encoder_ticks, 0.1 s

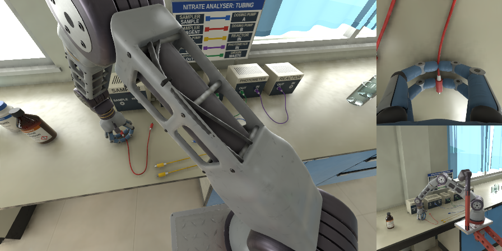R joints -44 49 89 -5 47 -73, 744 413 -3, -2 -10 -100, -50 86 -8, 0, tips 18 -9 131, 18 6 131, -18 13 128, -18 -15 130. Torso joints 370. Base. Head -9 49. Camera 303 178 538, 65 -10 -75, -15 -99 0
1546,2605,3055,1995,2584,1222,0,18,-9,131,18,6,131,-18,13,128,-18,-15,130,370,0,0,2048,1949,2602

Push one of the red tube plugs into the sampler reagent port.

1547,2610,3055,1993,2584,1223,0,18,13,113,18,-23,102,-18,-16,107,-18,16,105,370,0,0,2048,1949,2602
